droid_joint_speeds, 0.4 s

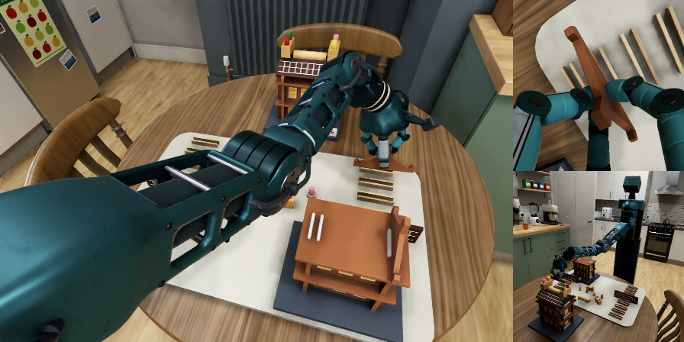R joints 24 53 45 -42 -64 -134, 609 -352 104, -3 -26 -97, -40 89 -22, 2, tips 0 -6 149, 13 8 151, -5 3 150. Torso joints 601. Base. Camera 100 -176 588, 66 15 -74, 17 -98 -5

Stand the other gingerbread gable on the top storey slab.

[0.00, 0.01, 0.02, 0.01, -0.02, -0.02, 0.75, 0.000, 0.000, 0.000, 0.000, 0.000, 0.000, 0.000, 0.000, 0.000, 0.075, 0.000, 0.000, 0.000]
